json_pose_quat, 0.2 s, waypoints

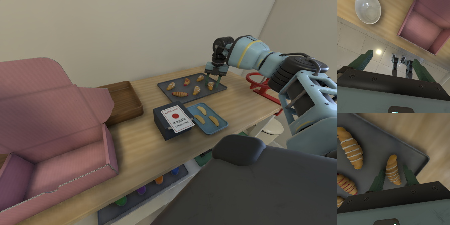R 512 -648 21, 1 -1 -100, -89 -45 -1, 50. L 390 223 231, 14 0 -99, 0 -100 0, 110. Base. Head -41 43. Camera 215 -54 364, 55 -47 -68, -65 -76 0
{"right": {"position": [0.512, -0.648, 0.021], "rotation": [0.000, 0.851, -0.524, 0.005], "gripper": 0.050}, "left": {"position": [0.390, 0.223, 0.231], "rotation": [0.002, -0.998, -0.001, -0.069], "gripper": 0.110}, "base": [0.000, 0.000, 0.000], "head": [-0.707, 0.755]}

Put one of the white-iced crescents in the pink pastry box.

{"right": {"position": [0.512, -0.648, 0.019], "rotation": [-0.001, 0.854, -0.521, 0.004]}, "left": {"rotation": [-0.002, -0.998, -0.002, -0.065]}}
